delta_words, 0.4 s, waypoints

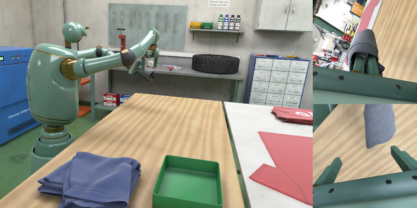R -36 215 1615, -7 98 19, 64 -10 76, 110. L -71 265 1709, 74 21 -64, -34 94 -8, 4. Base. Camera 525, 1 28 96, 100 -5 0

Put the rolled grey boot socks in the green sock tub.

R left 7 up 18 away 30 tipnear 2 cw 3 tipleft 5 L left 18 up 18 near 11 tipaway 4 cw 3 tipright 1 close 4 B500500500
